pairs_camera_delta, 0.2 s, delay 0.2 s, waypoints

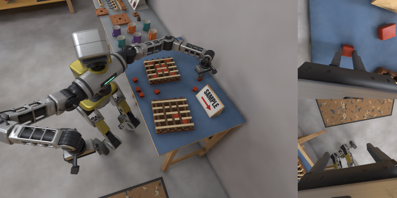R -281 260 770, -3 56 83, -94 28 -22, 110. L 382 -163 1281, -3 56 83, -92 30 -24, 30. Base. Camera 983, 3 -56 -83

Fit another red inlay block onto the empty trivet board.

R: position x=+0 y=+0 z=+0 rotation rx=+0.0 ry=-0.2 rz=-0.3 | L: position x=-2 y=-3 z=-10 rotation rx=-0.1 ry=+0.1 rz=+0.3 grip=-30 | base forward=+0 left=+0 turn_left=+0.0
